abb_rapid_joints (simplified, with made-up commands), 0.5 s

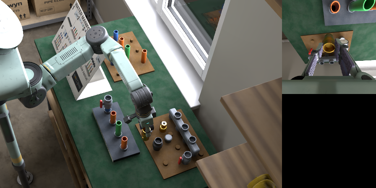R joints -20 106 83 107 83 90 97, 647 -279 911, 18 -2 -98, 9 100 0, 34. Torso joints 611. Base. Camera 121 -1113 2431, 30 53 -79, 91 -40 8
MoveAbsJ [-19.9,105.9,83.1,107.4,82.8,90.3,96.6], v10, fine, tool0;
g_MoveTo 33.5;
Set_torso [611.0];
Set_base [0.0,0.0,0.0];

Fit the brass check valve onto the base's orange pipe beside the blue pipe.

MoveAbsJ [-35.6,111.2,76.5,121.8,77.2,93.6,72.2], v300, fine, tool0;
g_MoveTo 0.2;
Set_base [-0.2,0.2,0.0];
